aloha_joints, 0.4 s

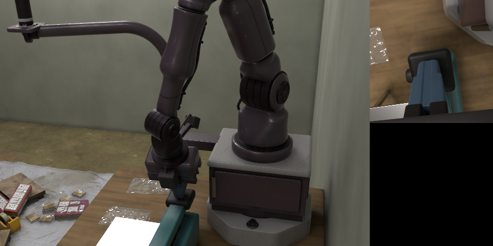R joints 26 22 -15 143 -11 34 -30, 120 -150 133, -36 4 -93, 1 100 4, 0. Camera 844 78 623, -87 -26 -41, -27 96 -3
[0.449, 0.390, -0.264, 2.489, -0.200, 0.595, -0.529, 0.00]

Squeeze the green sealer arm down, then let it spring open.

[0.413, 0.214, -0.276, 2.456, -0.214, 0.812, -0.520, 0.00]
